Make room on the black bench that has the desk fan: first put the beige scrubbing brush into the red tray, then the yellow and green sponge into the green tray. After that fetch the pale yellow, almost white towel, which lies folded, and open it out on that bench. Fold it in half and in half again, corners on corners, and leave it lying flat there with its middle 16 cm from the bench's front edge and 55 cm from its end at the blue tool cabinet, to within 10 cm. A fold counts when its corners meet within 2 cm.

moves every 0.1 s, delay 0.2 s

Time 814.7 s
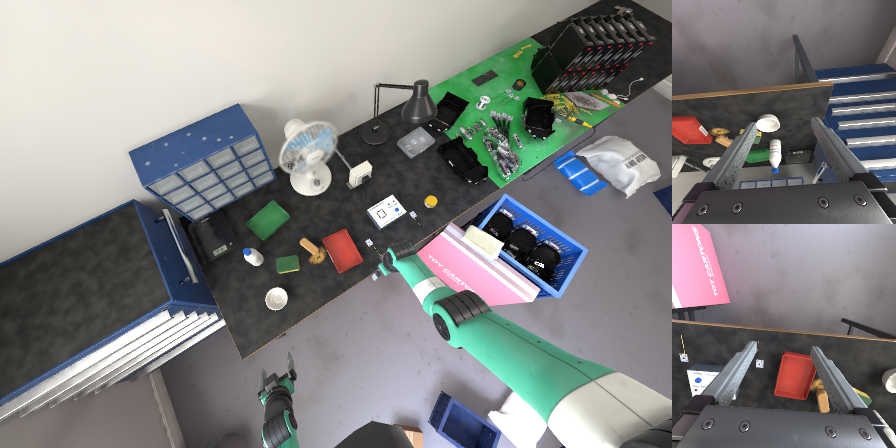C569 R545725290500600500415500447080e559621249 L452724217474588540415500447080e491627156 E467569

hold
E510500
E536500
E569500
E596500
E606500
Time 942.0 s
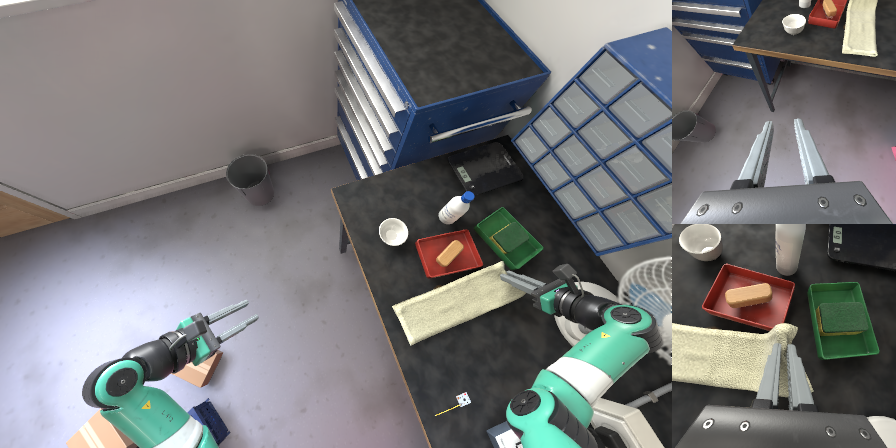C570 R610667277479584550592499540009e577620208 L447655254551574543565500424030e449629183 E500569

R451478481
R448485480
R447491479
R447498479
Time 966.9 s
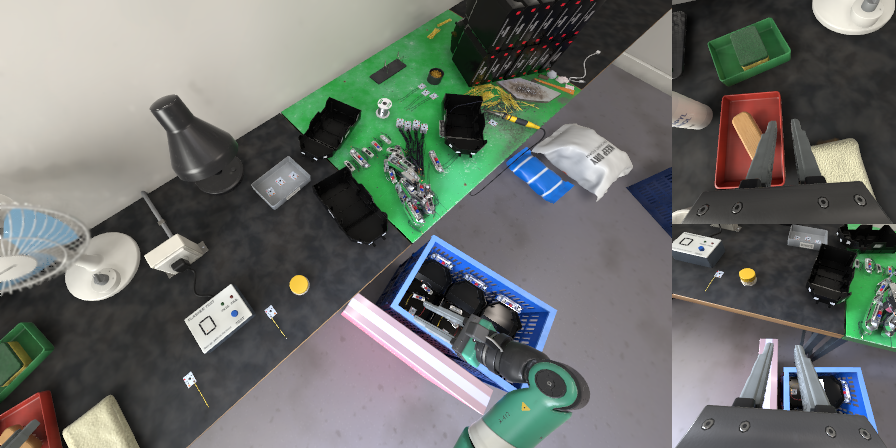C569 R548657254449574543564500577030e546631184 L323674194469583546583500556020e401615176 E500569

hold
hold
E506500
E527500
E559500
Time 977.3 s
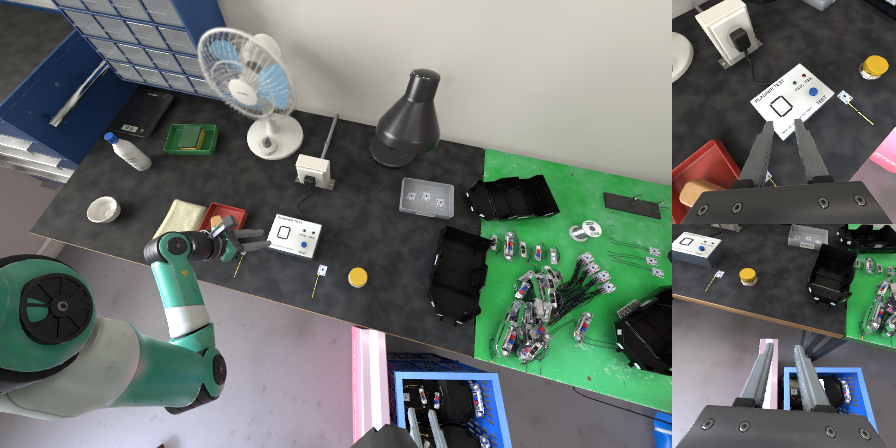C569 R543655208506574567600500492030e484629169 L451665305551579533556497417030e436626229 E555569

L532491486501523498500
L531491487501523497500
L531490487501522497500
L531491486501522498500
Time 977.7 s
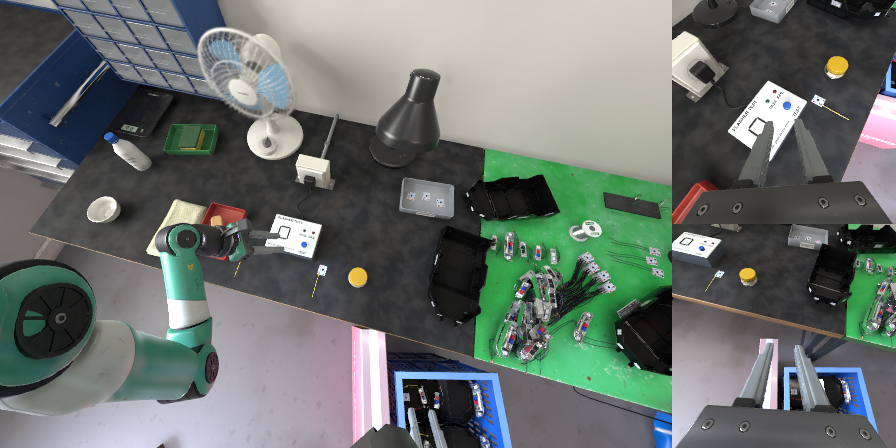C569 R543655208506574567600500492030e484629169 L463662301560578518531498405030e431627232 E555569

L531491485501522498500
L530491486501522498500
L529490487500522497500
L529491487500522497500
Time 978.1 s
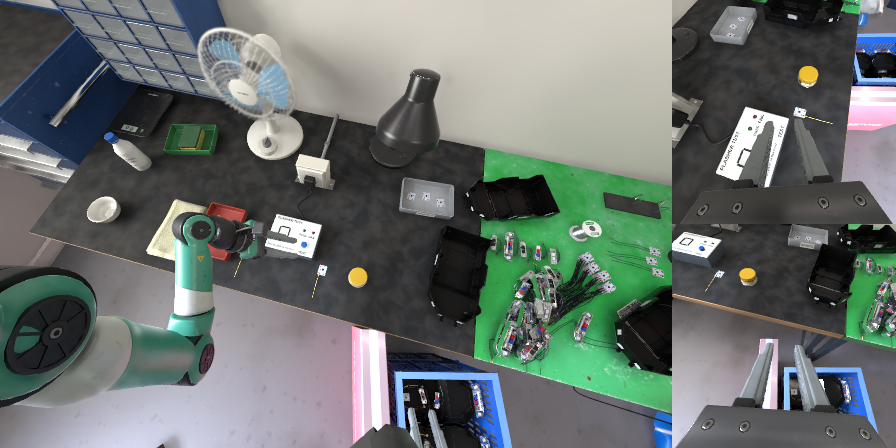C569 R543655208506574567600500492030e484629169 L474659296565576502504499400030e428628238 E555569

L527492487501520498500
L521493489501516498500
L515495493501511499500
L508497497500506499500
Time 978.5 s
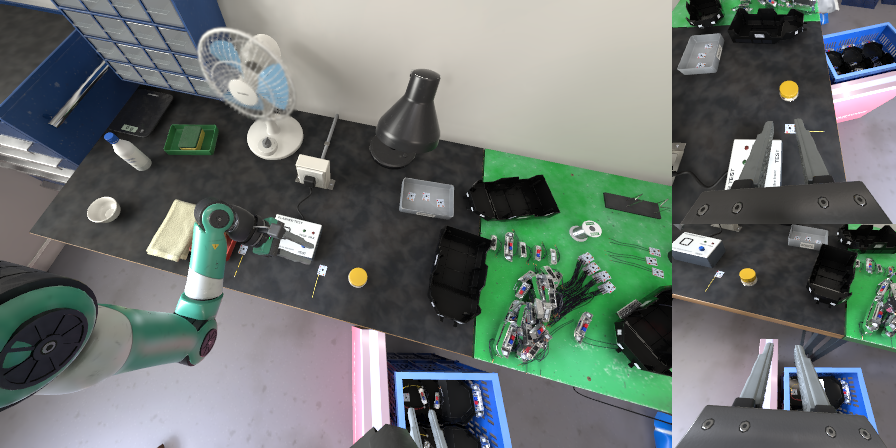C569 R543655208506574567600500492030e484629169 L484656291565575486479500402030e428629246 E555569

hold
hold
hold
B499500500
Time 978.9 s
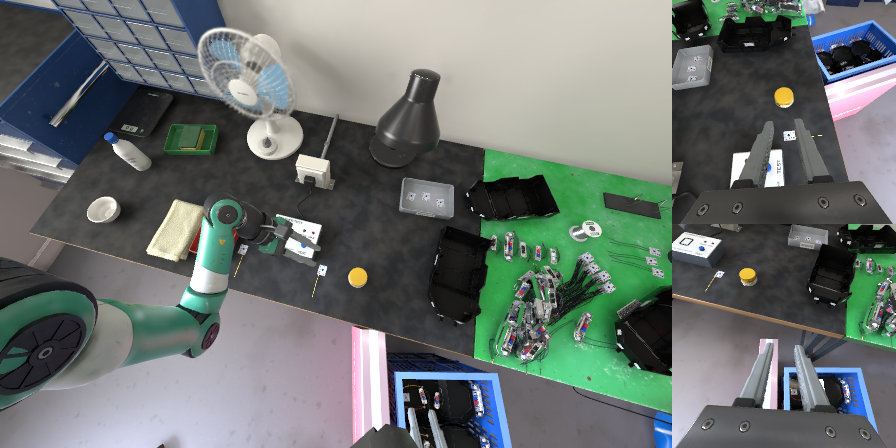C569 R543655208506574567600500492030e484629169 L486655290565574483474500403030e428629248 E555569

B494495500
B485487500
B475478500
L499501496 B465470500
B458464500
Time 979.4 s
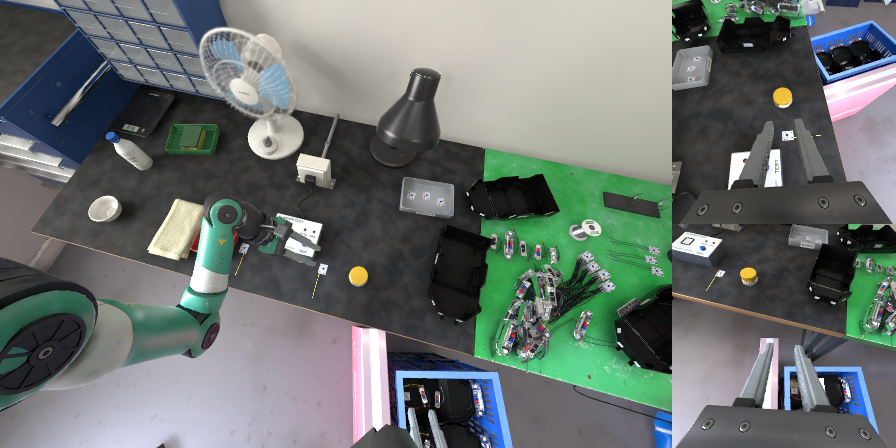C568 R541660206506574567600500491030e481634164 L484660288565574483474500403030e426634244 E555569

B453460500
B452458499
B453460499
B457464500
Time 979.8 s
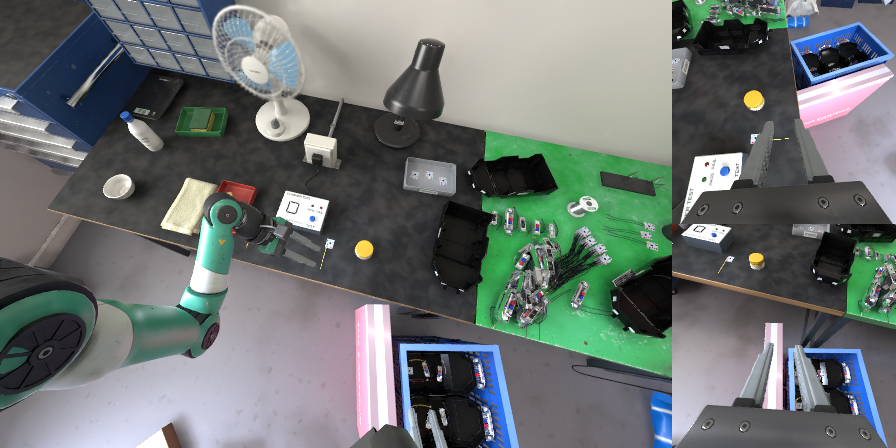C569 R542655198506574567600500491030e482629156 L485655280565574482473500404030e427629236 E555569

B464469500
B473476500
B484486500
B494495500
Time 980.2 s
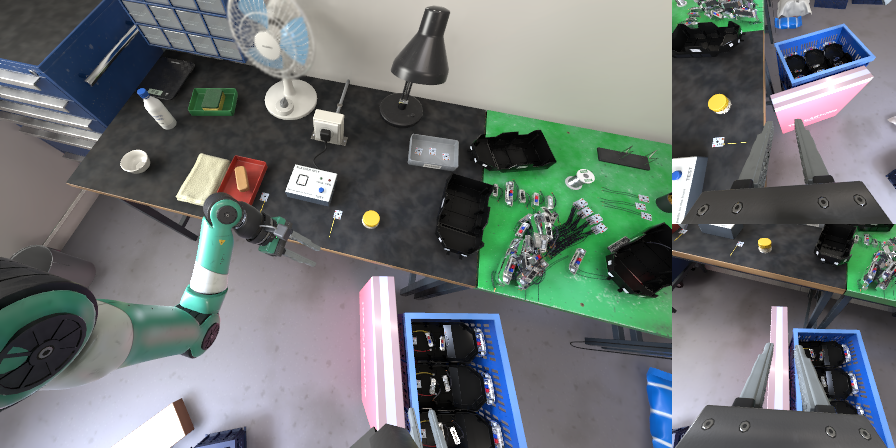C568 R542656202506574567600500490030e483630163 L486656285564574482473500404030e428630243 E555569

hold
hold
hold
hold
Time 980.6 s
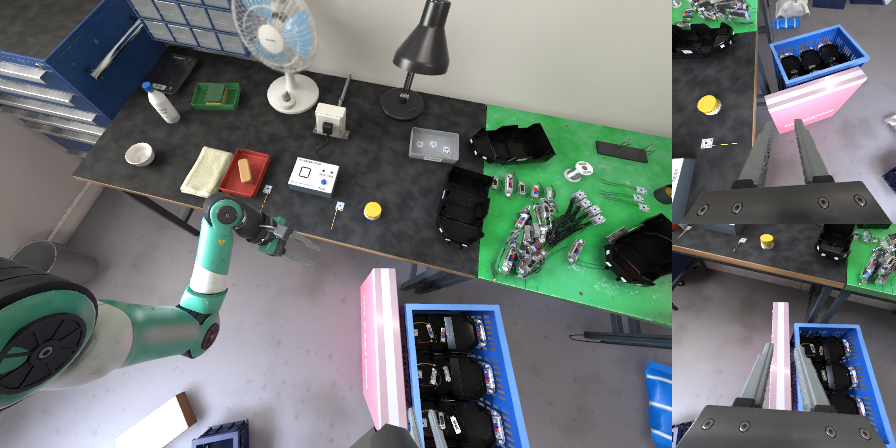C569 R545656206507574567600500490030e486631167 L489656288565574482473500404030e431631247 E555569

hold
hold
hold
hold
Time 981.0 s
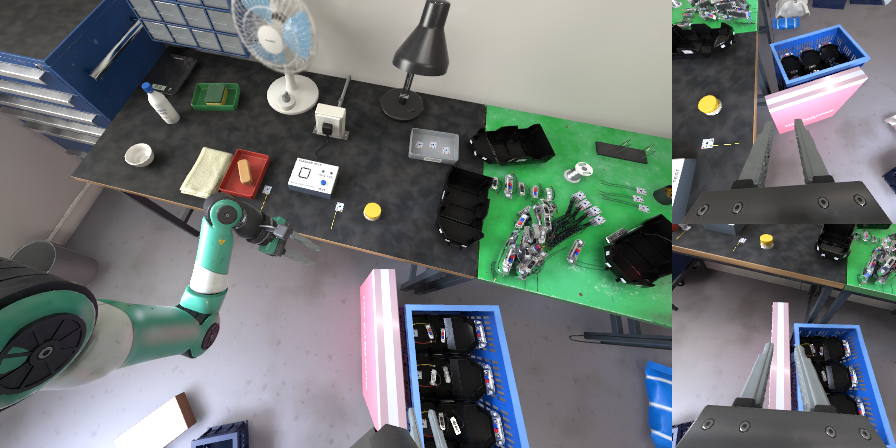C568 R541654207507574567600500490030e482629168 L485654289565574482473500404030e427629248 E555569

hold
hold
hold
hold
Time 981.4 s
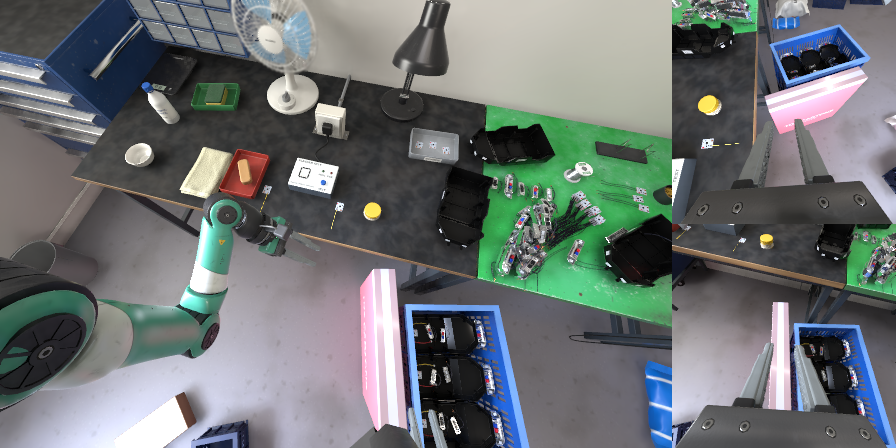C568 R541654207507574567600500490030e482629168 L485654289565574482473500404030e427629248 E555569

hold
hold
hold
hold
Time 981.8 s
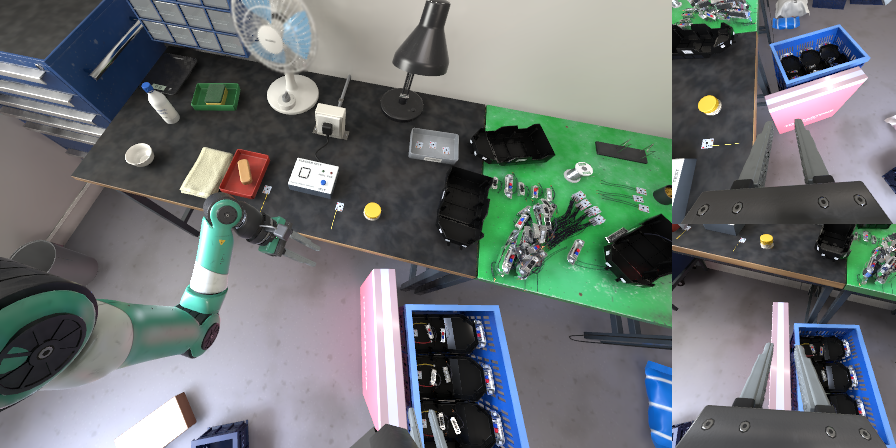C568 R541654207507574567600500490030e482629168 L485654289565574482473500404030e427629248 E555569

done
